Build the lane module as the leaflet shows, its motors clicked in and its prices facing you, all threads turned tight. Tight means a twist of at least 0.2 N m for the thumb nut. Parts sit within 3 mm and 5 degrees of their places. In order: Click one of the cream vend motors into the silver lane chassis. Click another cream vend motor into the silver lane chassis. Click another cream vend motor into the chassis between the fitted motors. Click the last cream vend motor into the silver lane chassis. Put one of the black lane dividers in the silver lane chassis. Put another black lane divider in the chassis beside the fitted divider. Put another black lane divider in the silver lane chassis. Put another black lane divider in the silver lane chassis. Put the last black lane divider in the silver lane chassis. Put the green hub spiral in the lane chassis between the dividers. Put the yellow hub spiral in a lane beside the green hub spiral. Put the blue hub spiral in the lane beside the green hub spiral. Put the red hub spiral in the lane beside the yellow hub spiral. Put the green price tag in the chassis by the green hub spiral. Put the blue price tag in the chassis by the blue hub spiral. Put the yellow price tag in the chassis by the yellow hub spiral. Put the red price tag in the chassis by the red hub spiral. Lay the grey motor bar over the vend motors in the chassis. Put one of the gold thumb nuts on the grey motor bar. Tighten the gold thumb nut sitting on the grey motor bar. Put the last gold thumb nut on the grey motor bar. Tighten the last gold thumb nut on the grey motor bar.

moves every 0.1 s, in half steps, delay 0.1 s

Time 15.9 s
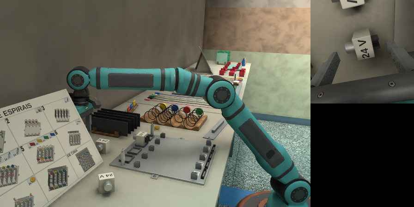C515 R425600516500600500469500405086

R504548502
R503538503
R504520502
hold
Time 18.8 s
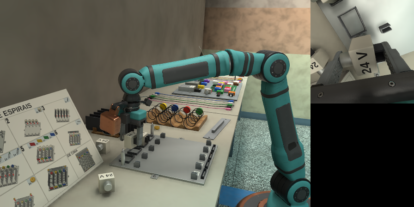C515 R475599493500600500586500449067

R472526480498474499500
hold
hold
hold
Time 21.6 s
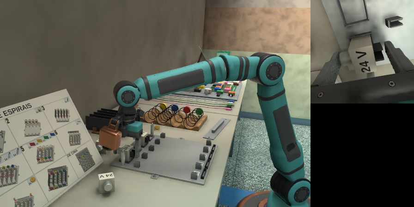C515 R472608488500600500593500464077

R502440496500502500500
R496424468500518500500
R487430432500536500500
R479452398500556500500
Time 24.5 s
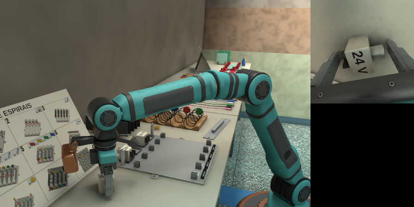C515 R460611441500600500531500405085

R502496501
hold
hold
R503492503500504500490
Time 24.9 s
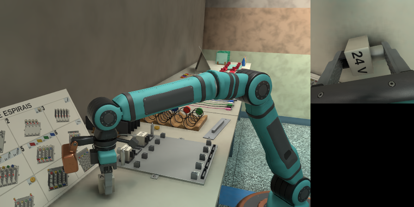C515 R461611441500600500531500405067

R503464508500516500490
R506432517500534500490
R512404544499560502500
R521400571500580500500
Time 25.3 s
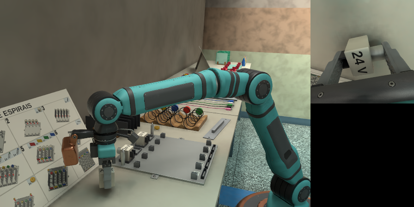C515 R461607442500600500523500403067

R526412599500598500500
R530430616500606500500
R533450626502610501500
R534464628502612501500
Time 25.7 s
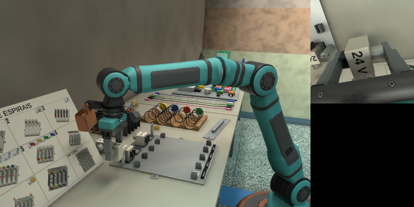C515 R465591459500600499462499408067

R534476628503614499500
R535486631501616498500
R534498633501614498500
R536512634500612500500
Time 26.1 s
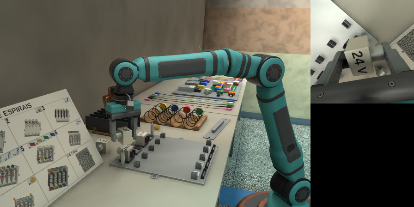C515 R471587481500600500412500453067

R534536624502606501500
R529562609503598499500
R520578577503582499500
R513580547501562498500
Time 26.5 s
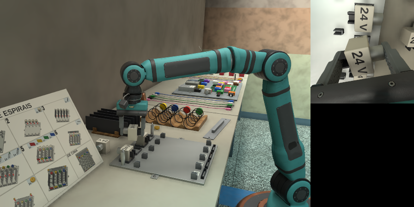C515 R477594501500600500401500514067

R507554520500536500500
R503526508500516500500
hold
hold
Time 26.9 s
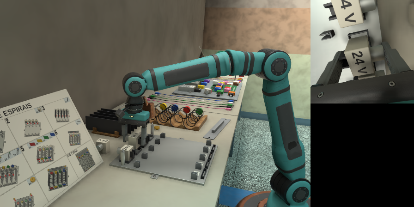C515 R478603505500600500407500536067

hold
R504504502
R504514502
R504522502
R502522501
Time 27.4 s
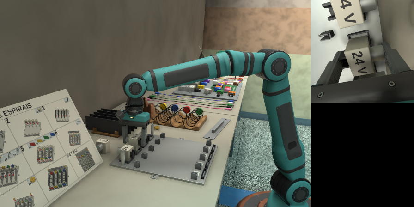C515 R478605505500600500407500536067

R502522501
R502524501
R504528502
R504532502
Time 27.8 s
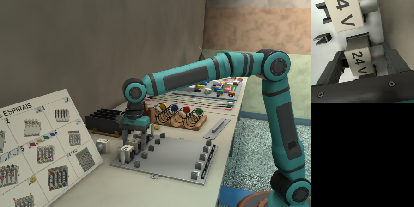C515 R478609505500600500407500536067

R504534502
R504532502
R504520502
R504506502
R504498502
R504494500
R504492500
hold
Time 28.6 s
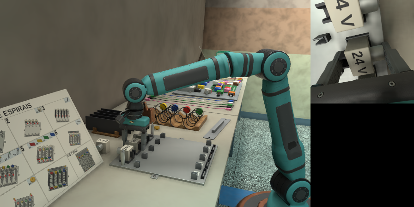C515 R478609505500600500407500536067

hold
R504492502500500500510
hold
hold
hold
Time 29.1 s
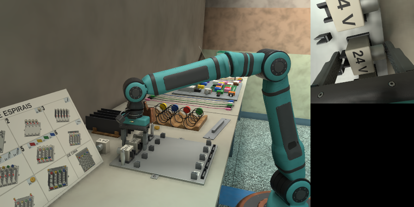C515 R478608505500600500407500535077

R502480501
R502450501
R487430501500478500500
R460432503500442500500
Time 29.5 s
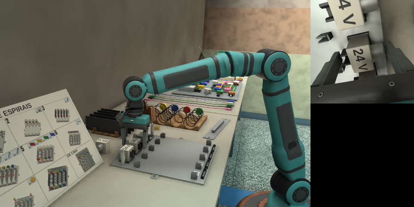C515 R478606505500600500407500535077

R436452504500410500500
R425472504500394500500
R427482505500390500500
R429488504499388502500
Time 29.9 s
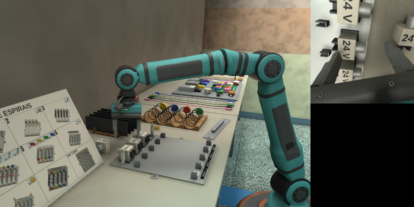C515 R469596506501600500400501493077

R429492505499388502500
R425496504499388502500
R427502505500396500500
R436510504500410500500
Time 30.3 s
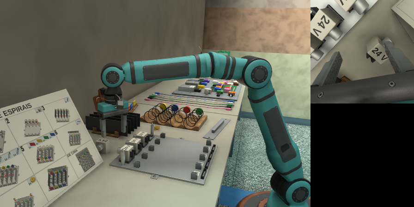C515 R456595506500600500426500432077

R453512505500436500500
R475506503499466502500
R493500501
hold
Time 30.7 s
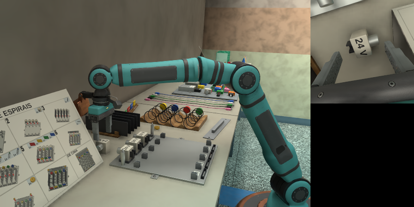C515 R446597507501600501462501407077

hold
hold
R501520503500496500500
R501542503500492500500
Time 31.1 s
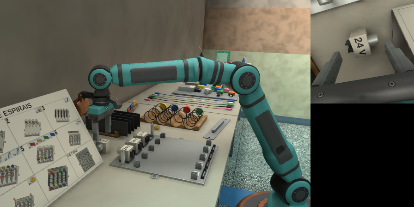C515 R446597507500600500463500407077

R501558503498492499500
R502558501498494499500
R502546501
R504536502
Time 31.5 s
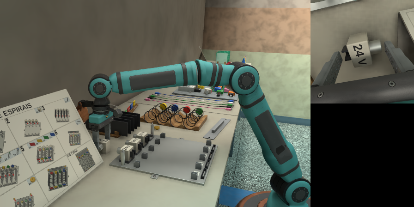C515 R446607507500600500467500406077

R502520501
hold
R502500501
hold
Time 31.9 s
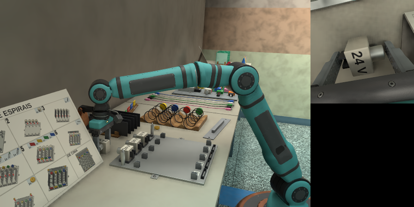C515 R446611507500600500467500406077

hold
R501496503500500500476
hold
hold
R504496502
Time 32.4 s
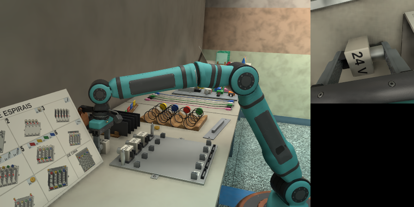C515 R446611507500600500467500406067

R507480505500508500490
R513452510500520500490
R531426524500538500490
R557414540500558500500
R580420558502574501500
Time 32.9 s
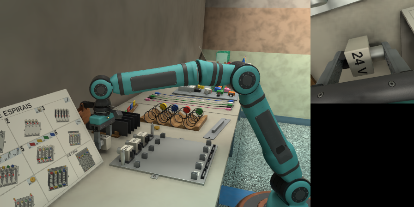C515 R447607508501600500461500408067

R593430568502586501500
R599444575502592501500
R603456576500596500500
R606468580500598500500
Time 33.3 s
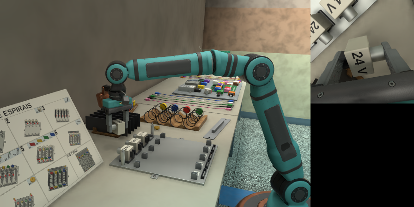C515 R463593519500600500420500439067

R608480581500598500500
R603506576501594498500
R595538569501588498500
R573564554501576498500
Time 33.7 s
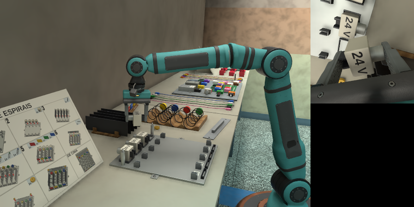C515 R481590532499600500400499494067

R547576534501560498500
R524562516500540500500
R509538506
hold
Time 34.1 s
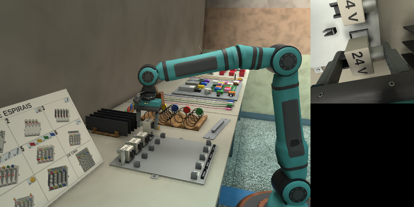C515 R490602539500600500406500533067

hold
hold
hold
R502506501
R502516501
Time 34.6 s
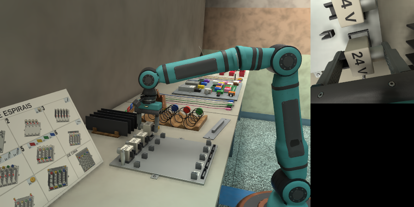C515 R491603539500600500407500536067

R502524501
R500524500
R501524498
R503524499
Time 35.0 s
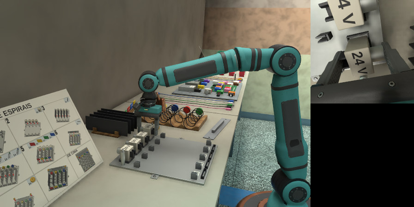C515 R491607539500600500407500535067

R502528501
R504532502
R504532502501500498500
hold
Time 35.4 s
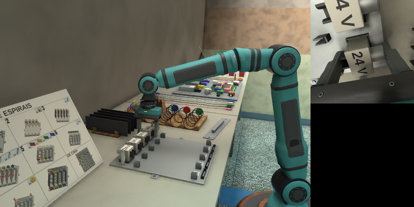C515 R490609539499600500406500535067

R502520501
R502506501
R503498499
R504492500
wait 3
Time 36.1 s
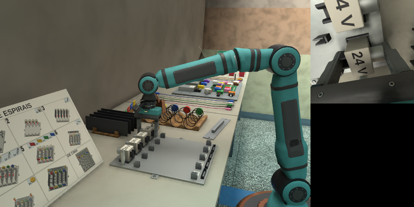C515 R490609539500600500407500535067

R504492502501500498510
hold
hold
hold
R500482500
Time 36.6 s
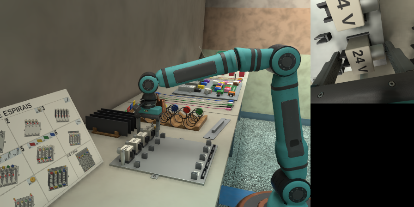C515 R491608539500600500407500536077

R500450500
R487426501500480500500
R464418505500444500500
R441430508500410500500
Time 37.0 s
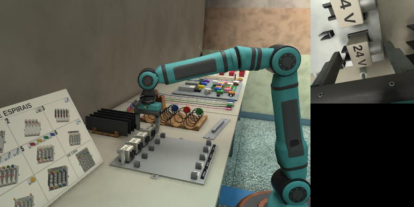C515 R490602539500600500406500534077

R427446509500394500500
R427456509499390502500
R428462507499390502500
R427466509499390502460
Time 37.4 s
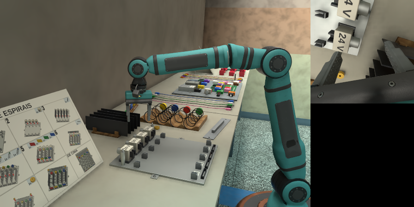C515 R481593540501600500401501485077

R423472510500390500460
R427488509500398500460
R436510508500412500471
R457520506499436502500
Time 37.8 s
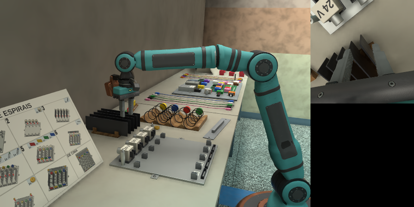C515 R465587542501600500437501423027

R479514504499464502500
hold
hold
hold
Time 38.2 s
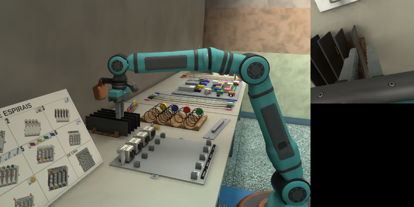C515 R460590543500600500462500408016

hold
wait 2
R477506514
R451514530
R422530548500498500500
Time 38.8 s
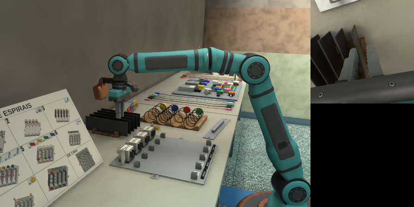C515 R459590543500600500461500408016

R413544553
R430558545
R453566531
R479560515
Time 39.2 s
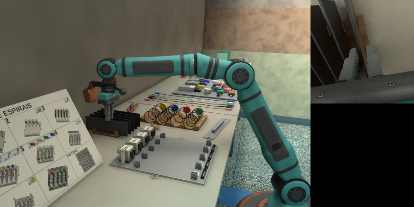C515 R445597552500600500462500407016

R493546506
R500528500
hold
hold
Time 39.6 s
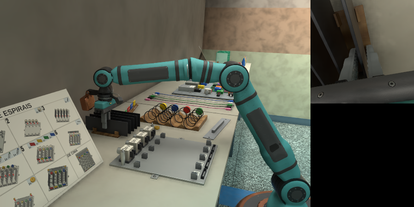C515 R443607554500600500462500407016

hold
R502496501500500500483
hold
hold
